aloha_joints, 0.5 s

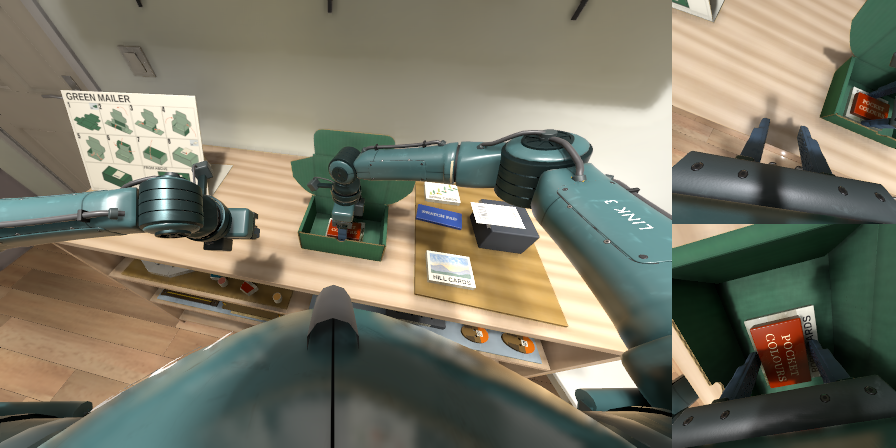R joints 85 12 -106 75 90 -73 -15, 499 -29 30, -1 -1 -100, 98 -19 0, 68. L joints 81 59 -91 138 51 -82 80, 404 192 139, 50 -1 -87, -2 -100 0, 40. Torso joints 439. Base. Head -1 49. Camera 107 -1 513, 65 -1 -76, -1 -100 0
[1.414, 1.034, -1.592, 2.407, 0.886, -1.424, 1.404, 0.36, 1.480, 0.205, -1.854, 1.302, 1.564, -1.271, -0.266, 0.62, 0.439, 0.000, 0.000, 0.000, -0.009, 0.864]

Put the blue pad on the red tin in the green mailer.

[1.414, 1.033, -1.591, 2.407, 0.887, -1.425, 1.405, 0.36, 1.597, 0.289, -1.782, 1.467, 1.611, -1.387, -0.194, 0.75, 0.439, 0.000, 0.000, 0.000, -0.009, 0.864]
